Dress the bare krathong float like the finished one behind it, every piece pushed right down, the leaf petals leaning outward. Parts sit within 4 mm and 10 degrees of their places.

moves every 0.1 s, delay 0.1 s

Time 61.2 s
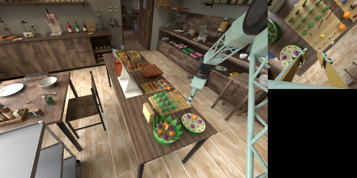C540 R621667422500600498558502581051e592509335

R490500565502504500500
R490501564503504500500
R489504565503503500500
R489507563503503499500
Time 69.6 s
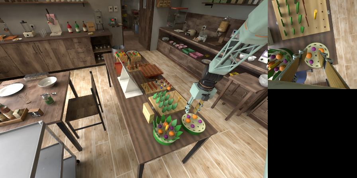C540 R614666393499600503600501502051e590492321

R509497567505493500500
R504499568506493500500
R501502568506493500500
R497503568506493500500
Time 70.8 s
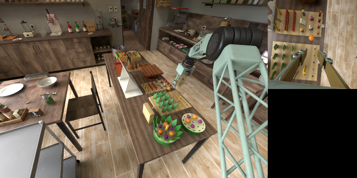C540 R606669471494599515595501530051e585541355

R482517531505498500500
R488523519
R495526509503499500500
R498523504
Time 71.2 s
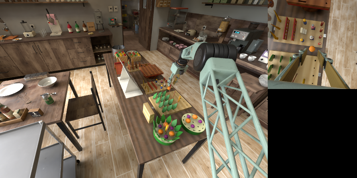C540 R600676483494598518595500533051e582552360

R499518502
R500510501
R500505500
hold
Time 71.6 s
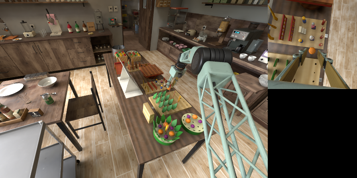C540 R600682483494598519594500533051e583554360

hold
hold
hold
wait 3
R499510502
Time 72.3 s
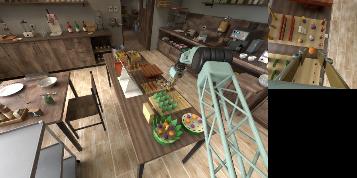C540 R600682483494598519594500533051e583554360

R498519503
R497524504
R498519503501500500483
R499510503
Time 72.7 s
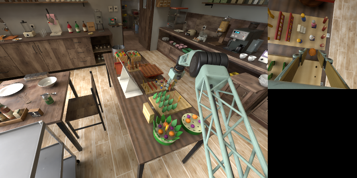C540 R599690485493598519594500533051e582560362

R500506501
hold
hold
hold
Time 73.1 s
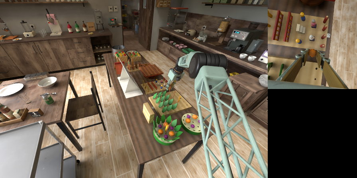C540 R599691485494598520594500533036e582561362

R500489500
R500477499
R501467495499497500500
R503466489499494500500
R506465474498489499500
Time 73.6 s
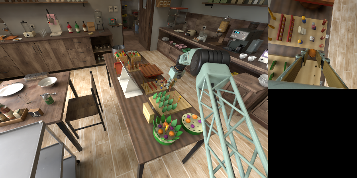C540 R599684484493598520594499534036e582555361

R510461459498484498500
R513463447497480498500
R514468442497477498500
R514473438496474499500
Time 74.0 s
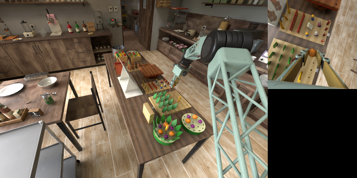C540 R603668467492598517583497556036e585527348

R514476436495473499500
R516482435495472499500
R515485435495471499500
R516489433495470500500
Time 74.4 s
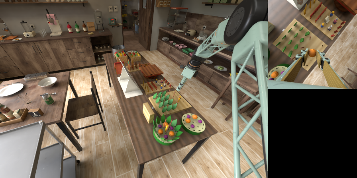C540 R608660444490599513560496580036e589512338

R515493433495470501500
R516498432495470501500
R516500433496470501500
R516505434496471502500
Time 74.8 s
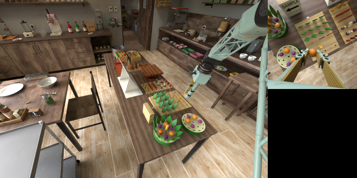C540 R616656413486599505517497599036e595496323

R516510434496472502500
R515516434496473503500
R515521436497475503500
R514526442497478503500
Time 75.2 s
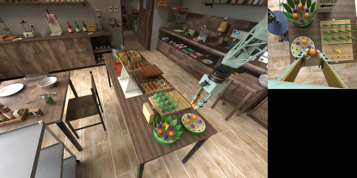C540 R622661387483599498478498598036e602491315

R512530449497481502500
R509532464497486501500
R506531477498490501500
R503525490
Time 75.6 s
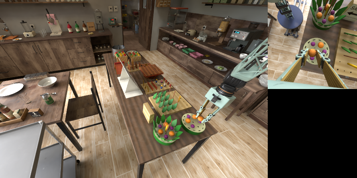C540 R626671369481598493457498590036e608493314

R501518496498498500500
R500510500499499499500
hold
R500502500
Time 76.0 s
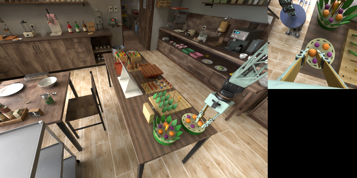C540 R627679367481598491452499588036e611498317

hold
hold
hold
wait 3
R500503500
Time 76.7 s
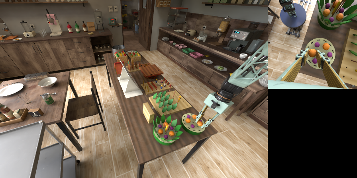C540 R627679367482598491452499588036e611498317

R500507500
R500509500
R500509500
R500509500
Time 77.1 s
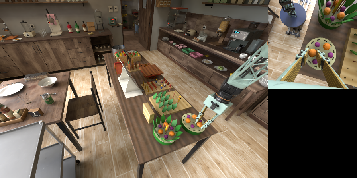C540 R627682367481598491452499588036e611500319

R500510500
R500509500
R500506500
R500503500
